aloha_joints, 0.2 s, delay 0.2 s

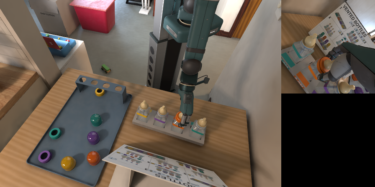R joints 35 37 116 -10 -6, 511 -303 134, -3 -6 -100, 86 -51 1, 59, tips 15 10 125, 21 83 126, 4 84 126. Torso joints 708. Base. Camera 773 -640 812, -54 26 -80, 42 91 2
[0.613, 0.645, 2.022, -0.179, -0.102, 0.61, 0.015, 0.010, 0.125, 0.021, 0.083, 0.126, 0.004, 0.084, 0.126, 0.708, 0.000, 0.000, 0.000]

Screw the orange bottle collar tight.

[0.562, 0.660, 2.152, -0.518, -0.832, 0.55, 0.016, 0.013, 0.125, 0.021, 0.082, 0.126, 0.004, 0.081, 0.126, 0.708, 0.000, 0.000, 0.000]
